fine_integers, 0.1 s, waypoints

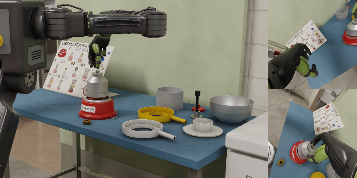R 417 -197 232, -8 0 -100, 76 64 -6, 45, tips 15 17 124, 23 77 125, 6 76 125, -10 40 63, -21 39 58. L 494 143 314, -1 -1 -100, -87 49 1, 25, tips 16 -19 106, 17 -74 107, 7 -43 74, -10 -40 66, -21 -40 59. Base. Camera -1216 -840 524, 94 27 -22, 28 -96 1
41732,-19668,23199,-12954,-27870,500,4464,1499,1685,12436,2329,7664,12540,594,7634,12492,-1004,4010,6259,-2121,3943,5794,49394,14334,31412,15749,-27013,-40,2490,1645,-1881,10619,1666,-7435,10728,666,-4306,7376,-966,-4022,6627,-2123,-3950,5939,0,0,0

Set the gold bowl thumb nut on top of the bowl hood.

38916,-19751,21764,-11095,-28755,478,4480,1482,1621,12431,2331,7641,12538,594,7612,12476,-1008,4014,6328,-2132,3941,5960,49405,14296,31438,15792,-26921,-32,2595,1641,-1877,10617,1656,-7429,10819,666,-4307,7386,-969,-4025,6634,-2105,-3951,5948,-3,1,2
